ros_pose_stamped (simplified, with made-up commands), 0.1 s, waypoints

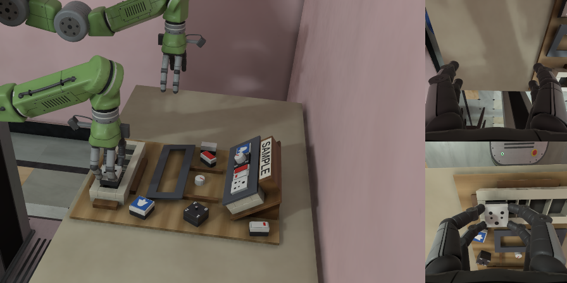R 370 -181 85, 0 0 -100, 0 100 0, 37, tips 18 -26 146, 18 28 146, -18 28 146, -18 -26 146. L 455 220 149, 0 0 -100, 0 -100 0, 126, tips 18 74 147, 18 -74 147, -18 -74 147, -18 74 147. Base. Camera 677 -1062 805, -6 82 -56, 99 11 6
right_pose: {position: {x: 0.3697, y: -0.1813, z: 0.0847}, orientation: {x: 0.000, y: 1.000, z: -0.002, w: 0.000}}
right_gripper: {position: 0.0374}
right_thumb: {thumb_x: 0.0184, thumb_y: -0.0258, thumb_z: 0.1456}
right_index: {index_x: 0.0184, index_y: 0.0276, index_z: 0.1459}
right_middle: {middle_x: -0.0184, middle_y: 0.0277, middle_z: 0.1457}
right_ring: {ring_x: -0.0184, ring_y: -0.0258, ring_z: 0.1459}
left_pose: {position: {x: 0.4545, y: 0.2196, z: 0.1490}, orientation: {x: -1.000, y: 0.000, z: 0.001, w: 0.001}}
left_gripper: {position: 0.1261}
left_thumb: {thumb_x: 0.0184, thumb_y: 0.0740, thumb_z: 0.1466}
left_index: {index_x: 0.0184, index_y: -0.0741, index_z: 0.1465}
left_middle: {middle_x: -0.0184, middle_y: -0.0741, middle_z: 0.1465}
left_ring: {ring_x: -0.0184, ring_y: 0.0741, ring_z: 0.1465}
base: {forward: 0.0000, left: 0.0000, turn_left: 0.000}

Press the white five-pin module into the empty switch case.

right_pose: {position: {x: 0.3698, y: -0.1815, z: 0.0724}, orientation: {x: 0.001, y: 1.000, z: -0.004, w: -0.001}}
right_gripper: {position: 0.0222}
right_thumb: {thumb_x: 0.0184, thumb_y: 0.0002, thumb_z: 0.1346}
right_index: {index_x: 0.0184, index_y: -0.0114, index_z: 0.1279}
right_middle: {middle_x: -0.0184, middle_y: -0.0113, middle_z: 0.1277}
right_ring: {ring_x: -0.0184, ring_y: 0.0122, ring_z: 0.1279}
left_pose: {position: {x: 0.4547, y: 0.2195, z: 0.1490}, orientation: {x: -1.000, y: 0.000, z: 0.001, w: 0.001}}
base: {forward: -0.0001, left: 0.0000, turn_left: 0.000}
